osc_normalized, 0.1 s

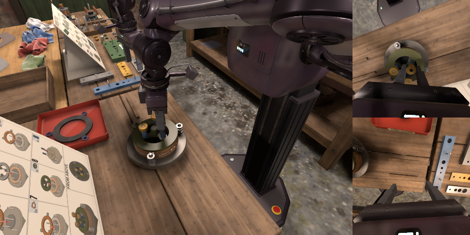R 408 -307 172, 0 1 -100, 18 -98 -1, 80. L 437 9 139, 0 0 -100, 41 91 0, 25. Base. Camera 574 424 537, -30 -68 -66, -90 44 -5

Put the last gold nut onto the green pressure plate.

[0.000, 0.000, 0.000, 0.000, 0.000, 0.000, -0.46, -0.001, 0.008, -0.006, 0.000, 0.000, 0.000, 0.99, 0.000, 0.000, 0.000]
